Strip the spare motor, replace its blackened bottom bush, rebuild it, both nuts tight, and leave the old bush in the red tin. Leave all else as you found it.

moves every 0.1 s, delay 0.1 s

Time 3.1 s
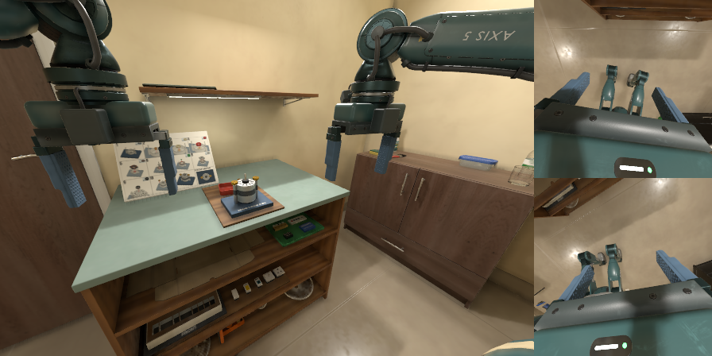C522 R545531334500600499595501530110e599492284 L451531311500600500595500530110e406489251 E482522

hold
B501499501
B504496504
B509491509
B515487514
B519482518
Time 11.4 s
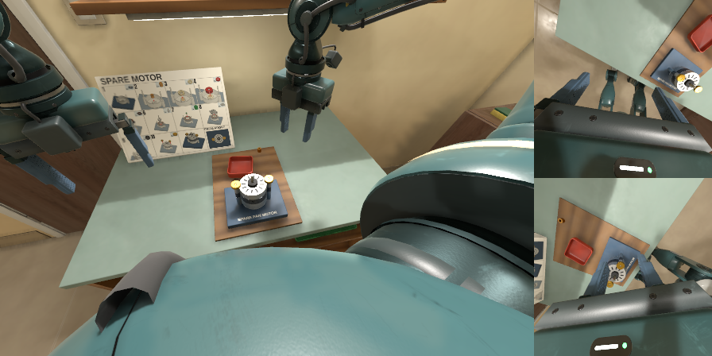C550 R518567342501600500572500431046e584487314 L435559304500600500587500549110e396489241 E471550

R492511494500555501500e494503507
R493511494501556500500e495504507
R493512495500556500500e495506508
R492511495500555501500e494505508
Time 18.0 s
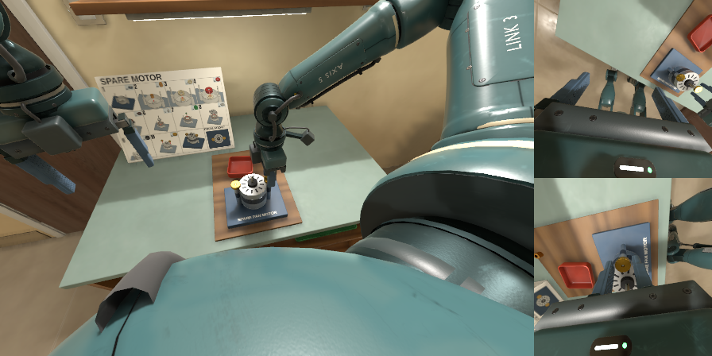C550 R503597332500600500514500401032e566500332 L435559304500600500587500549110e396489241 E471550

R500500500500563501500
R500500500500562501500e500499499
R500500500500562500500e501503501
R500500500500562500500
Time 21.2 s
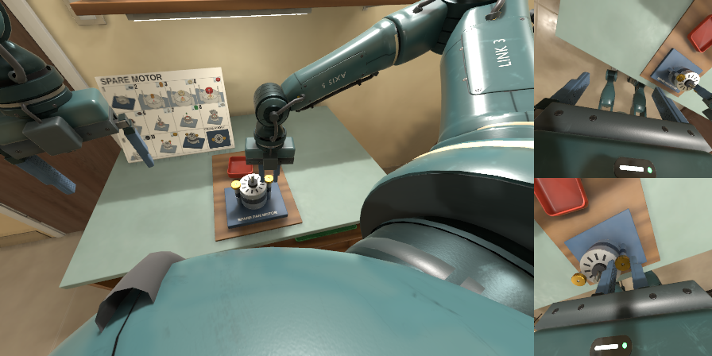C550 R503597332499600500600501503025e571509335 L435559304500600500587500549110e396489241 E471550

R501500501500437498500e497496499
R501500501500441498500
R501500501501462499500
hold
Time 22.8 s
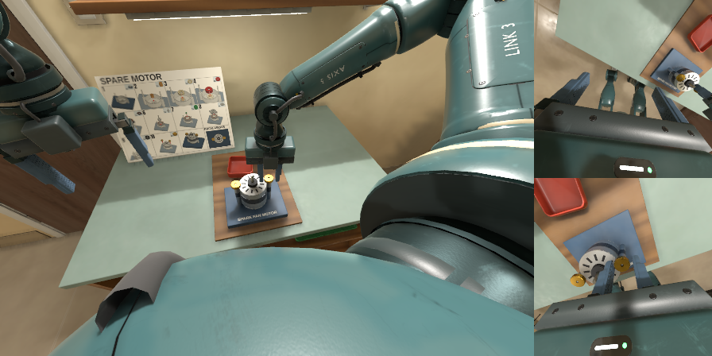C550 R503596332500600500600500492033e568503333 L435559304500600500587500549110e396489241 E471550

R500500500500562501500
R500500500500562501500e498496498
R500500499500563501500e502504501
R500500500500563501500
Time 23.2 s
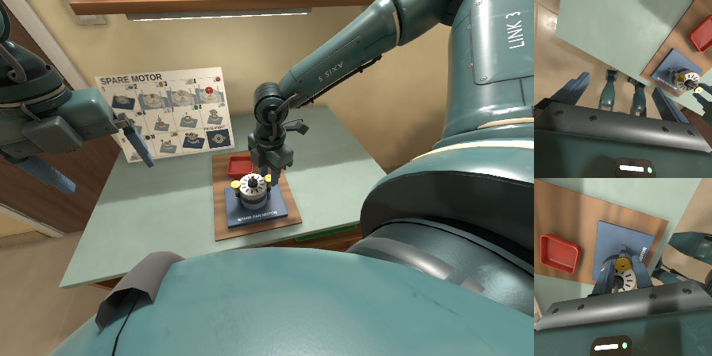C550 R503596332500600500556500417033e566500332 L435559304500600500587500549110e396489241 E471550

R500500500500562501500e500500500
R500500500500562500500e501502501
R500500500500563500500
R500500500500562501500e500501500
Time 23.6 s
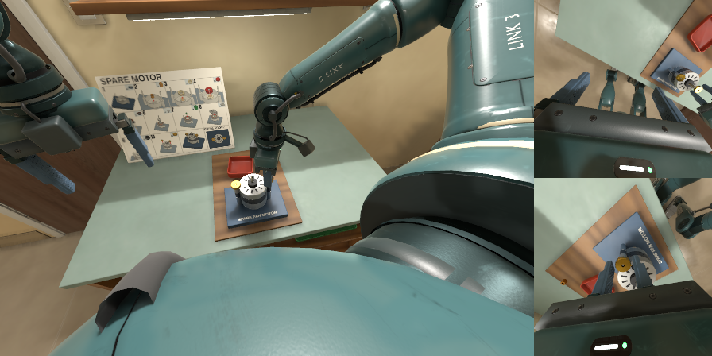C550 R503596332500600500469500405033e566501332 L435559304500600500587500549110e396489241 E471550

R500500500500562501500e503503501
R500501500500562501500
R500501500500562500500e498499500
R500500500500562500500e501502501
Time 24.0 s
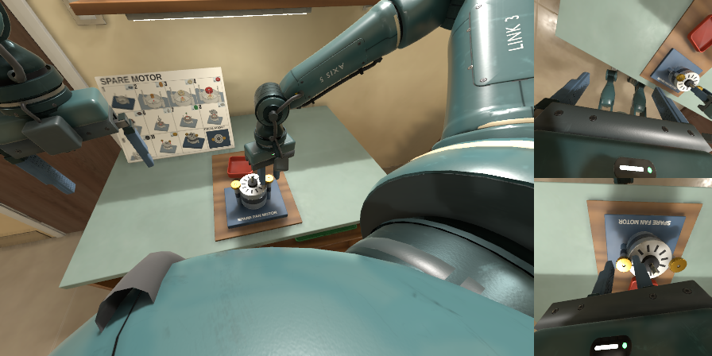C550 R503597332500600499411499455033e566500332 L435559304500600500587500549110e396489241 E471550

R500500500500563500500
R500500500500562501500e500500500
R500500500500562501500e502503501
R500500500500554501484
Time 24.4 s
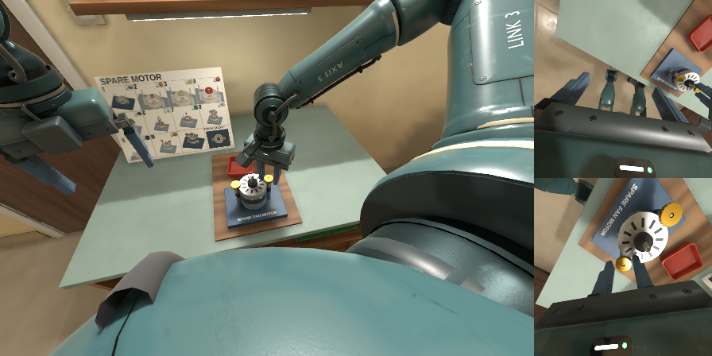C550 R503597332500600500414500551033e566500332 L435559304500600500587500549110e396489241 E471550

R500500500500512500500e500501500
R500500500500467499500
R501500499500443499500
R501500499500438499500e506510504
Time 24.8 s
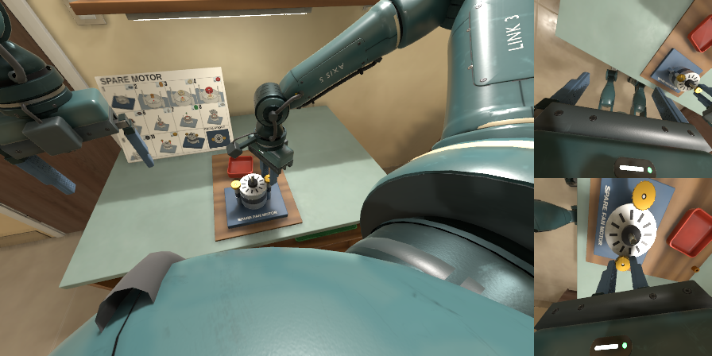C550 R503596332500600500427500569024e567501332 L435559304500600500587500549110e396489241 E471550

R501500499500437499492
R501500499500437499500
R501500499500438499500e504509502
R501500499500438499500
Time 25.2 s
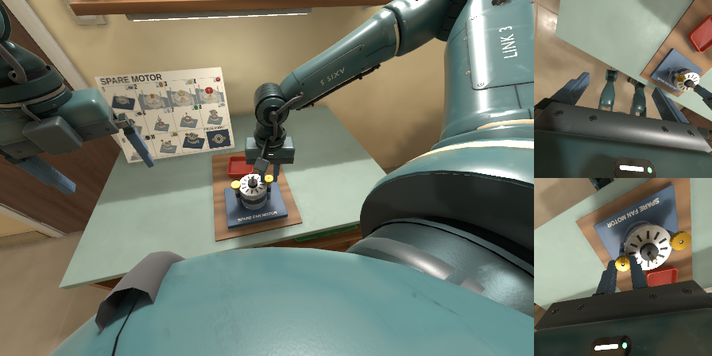C550 R503597332499600500401499486023e569505333 L435559304500600500587500549110e396489241 E471550

R502500499500437498500
R502500499500437498500e502507503
R502500499501438498500
R502500500500438499500
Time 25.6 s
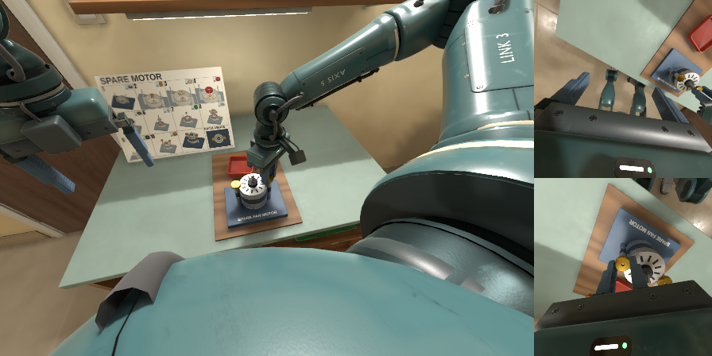C550 R503596332499600499450499413023e571508334 L435559304500600500587500549110e396489241 E471550

R502500500500438499500
R502500500501438498500e498496499
R502500500501438498500
R502500500501437498500
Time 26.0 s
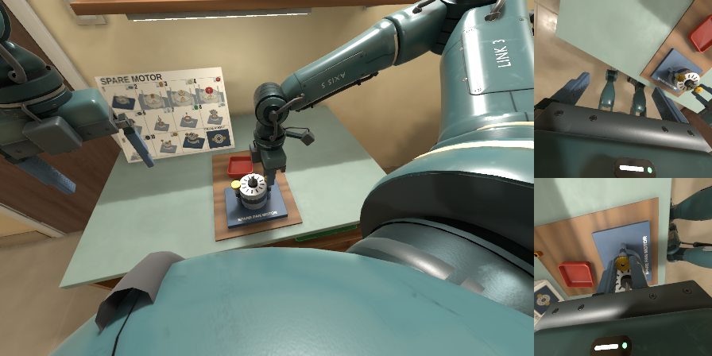C550 R503596332499600500535500406023e571508335 L435559304500600500587500549110e396489241 E471550

R502500500500437499500e503505501
R502500500500437499500e499497499
R502500501500437499500
R501500501501437498500
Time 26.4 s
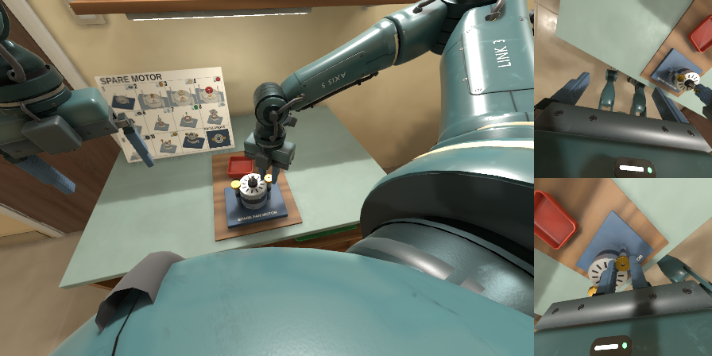C550 R503596332499600500595501470023e571508335 L435559304500600500587500549110e396489241 E471550

R501500501501438498500
R501500501501438498500e502505502
R501500501500438499500e499497499
R501500500500445499510
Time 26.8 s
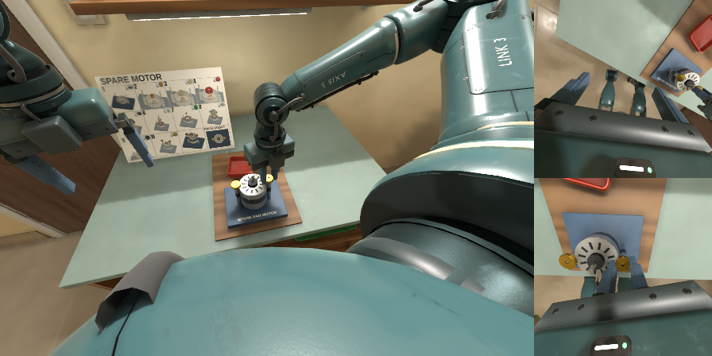C550 R503596332499600500589501546023e571509335 L435559304500600500587500549110e396489241 E471550

R501500500500487499509
R501500500500533500500
R500500501501557500500
R499500500500562500500e495494499
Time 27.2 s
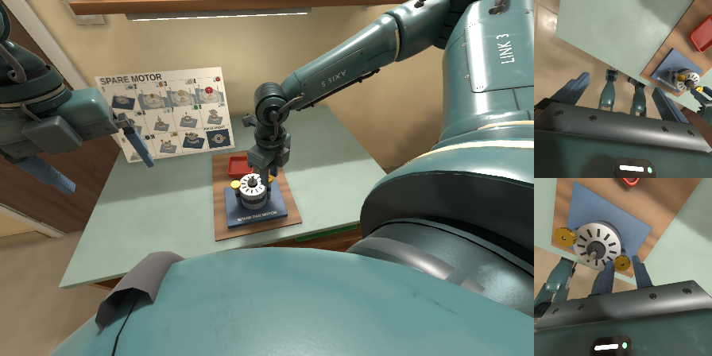C550 R503596332500600500561500579032e570507334 L435559304500600500587500549110e396489241 E471550

R499499500500563500500
R500500500500563501500
R500500500500562501500
R500500499500562501500e497493497
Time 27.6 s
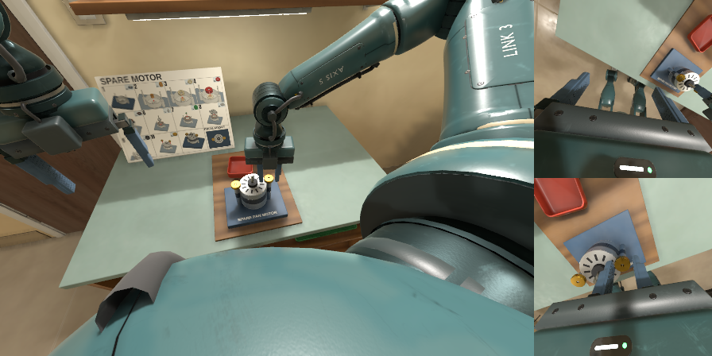C550 R503596332500600500600500492032e568503333 L435559304500600500587500549110e396489241 E471550

R500500500500562501500
R500500500500562501500
R500500500500562500500e500500501
R500500500500563500500
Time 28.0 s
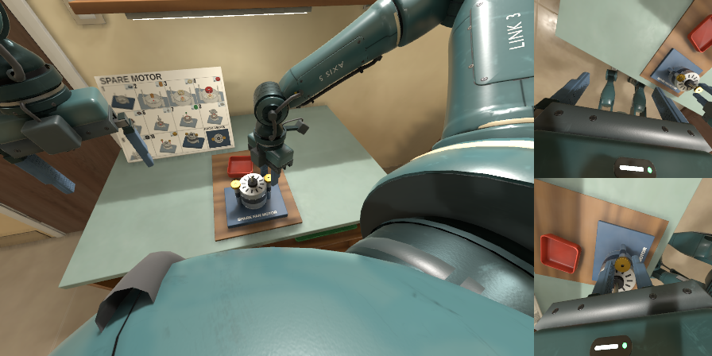C550 R503596332500600500565500424032e566499332 L435559304500600500587500549110e396489241 E471550

R500500500500563501500e500499500
R500499500500562501500e503502500
R500500500500562501500e502502500
R500501500500562500500e499499500
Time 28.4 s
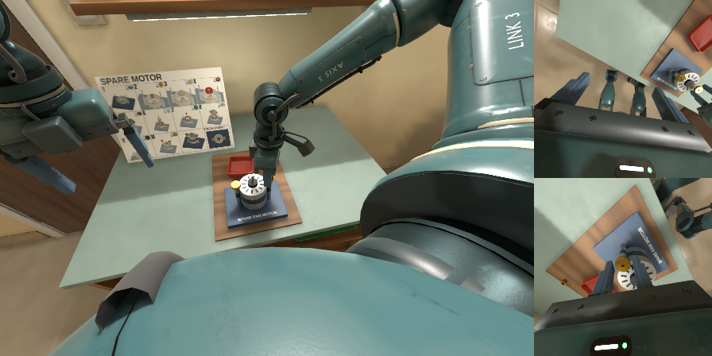C550 R503596332500600500469500405032e566500332 L435559304500600500587500549110e396489241 E471550

R500500500500562500500e500501501
R500500500500562500500
R500500500500563501500e500499499
R500500500501563501500e502502500
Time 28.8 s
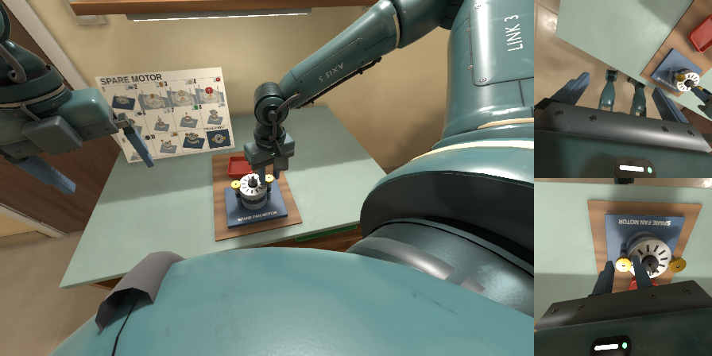C550 R503596332500600499411500454032e566500332 L435559304500600500587500549110e396489241 E471550

R500500500500562500500
R500500500500562500500e500501501
R500499500500562501500e502503501
R500500500500559501500
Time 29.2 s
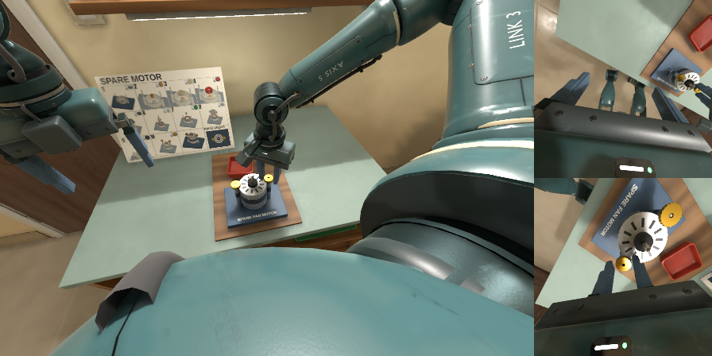C550 R503596332500600500414500551032e566500332 L435559304500600500587500549110e396489241 E471550

R500500500500538500500
hold
R500500500500502500500
hold
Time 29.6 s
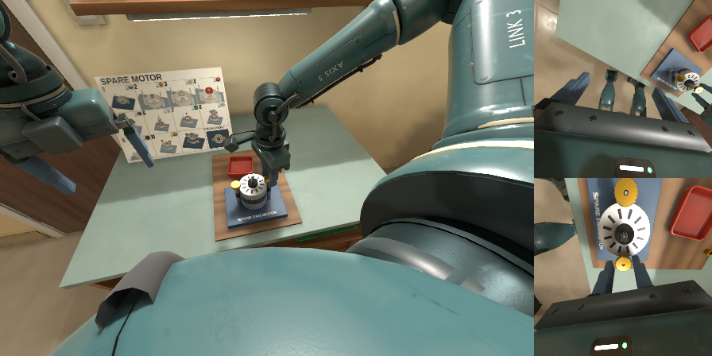C550 R503596332500600500455500589032e565499332 L435559304500600500587500549110e396489241 E471550

R500500500500496500485 L501502501500501500460
R500500500500475500500e505507502 L502513506500505500460
R500500500500452500500 L504525512500510500460
R501500499500440499500e507511504 L506537517500514500460
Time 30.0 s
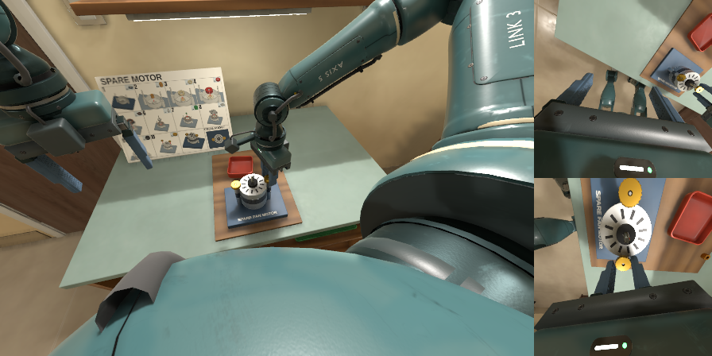C550 R503596332500600500443500582026e566500332 L436561305500600500589500546095e396490242 E471550

R501500499500437499500 L508544521500517500460
R501500499500437499500 L508548522500518500460
R501500499500438499490e504508502 L508546521501517500466
R501500499500438498500 L507538517501515500500
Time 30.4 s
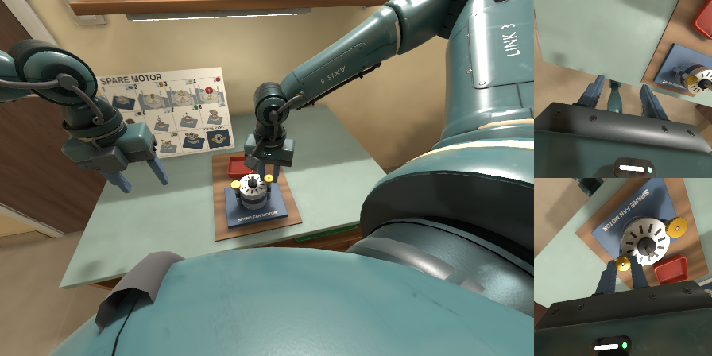C550 R503596332499600500400499508025e569504333 L439579313500600499597500525059e398499254 E471550

R501500499500438498500e503509503 L505528513501511501500
R501500499500437498500 L503515507500506500500
R502500500500437498500 L501506502500502500500
R502500500500438498500e502506502 L500500500
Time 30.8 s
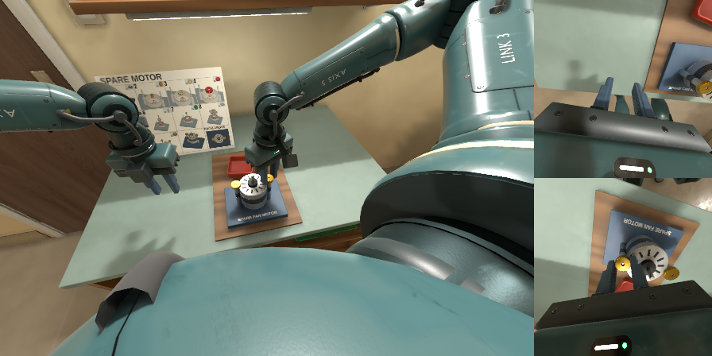C550 R503596332499600500432499427025e570507334 L441591318500600500600500508034e400507262 E471550

R502500500501438499500
R502500500501438499500e498496499
R502500500501437499500
R502500500501437498500
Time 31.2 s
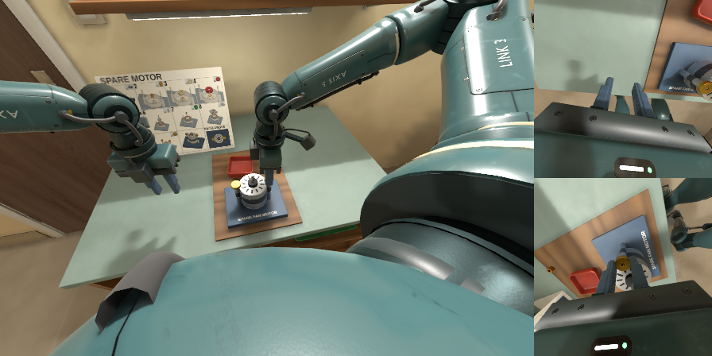C550 R503596332499600499514500401025e571508334 L441591318500600500600500508034e400507262 E471550

R502500500501438498500e501505502
R502500500501438499500
R501500500500437499500e499496499
R501500500500437499500
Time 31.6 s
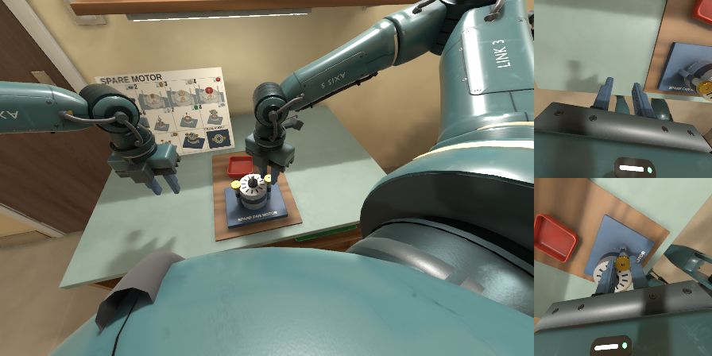C550 R503596332500600500580500440025e571509335 L441591318500600500600500508034e400507262 E471550

R501500500500438499500
R501500501500438498500
R501500500501437498500
R501500500501438499500e498496499
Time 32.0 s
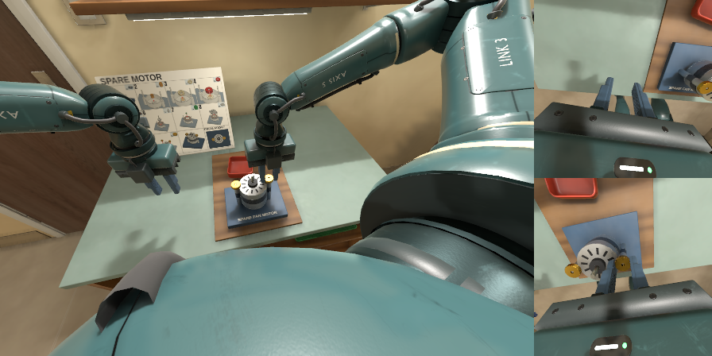C550 R503596332499600500593501536025e571509335 L441591318500600500600500508034e400507262 E471550

R501500500501446499510
R501500500500487499508
R500500500500533499500
R500500501500558500500e495494498
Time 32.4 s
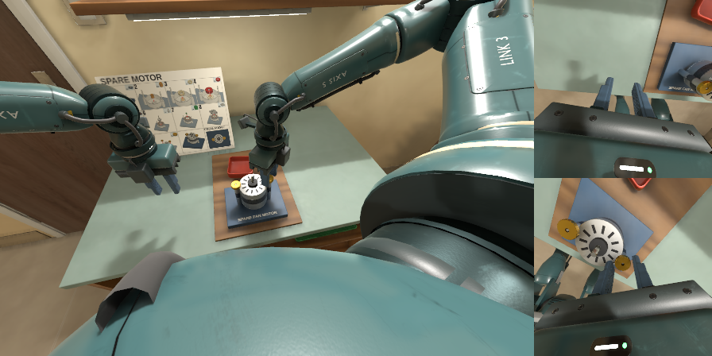C550 R503596332499600500550500587033e571508334 L441591318500600500600500508034e400507262 E471550

R500500500500562501500
R500500500500563501500
R500499500500563500500e495492498
R500500500500563500500
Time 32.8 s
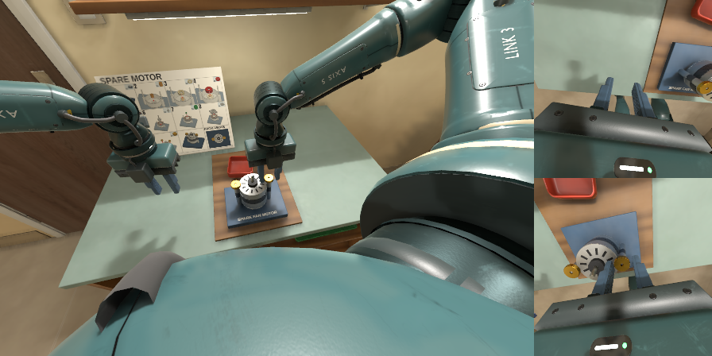C550 R503596332500600500599500514033e569504333 L441591318500600500600500508034e400507262 E471550

R500500500500562501500
R500500500500562501500e495492497
R499500500500562501500
R500500500500563500500e499499500
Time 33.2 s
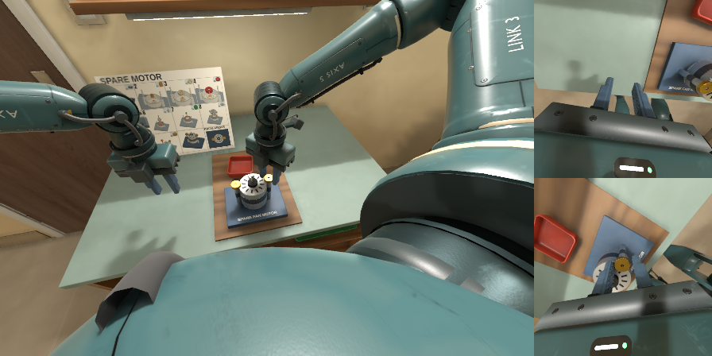C550 R503596332500600500573500432033e567501332 L441591318500600500600500508034e400507262 E471550

R500500500500562500500e501502501
R500500500500563501500
R500500500500562501500e501501500
R500499500500562500500e502502501
